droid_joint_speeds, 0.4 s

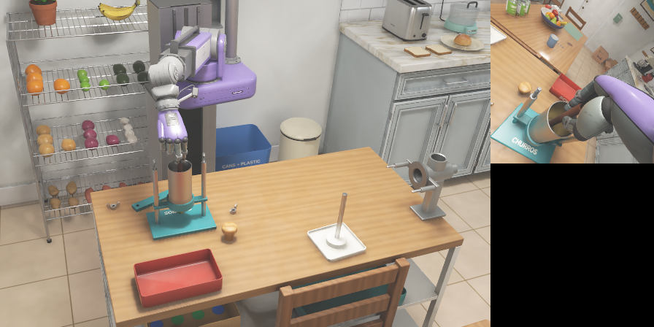R joints 33 101 87 16 -68 -27, 629 -306 233, 1 0 -100, 99 -14 1, 5, tips 15 37 121, 23 59 122, 7 56 122, -8 29 70, -16 30 60. Torso joints 701. Base. Camera 1796 -727 1039, -73 40 -55, 45 89 5

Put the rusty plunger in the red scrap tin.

[0.00, 0.03, 0.003, 0.00, -0.03, 0.01, 1.00, 0.000, 0.007, -0.005, 0.001, -0.004, -0.002, -0.001, -0.003, 0.000, 0.000, 0.000, -0.008, 0.000, 0.002, -0.003, 0.000, 0.000, 0.000, 0.000]
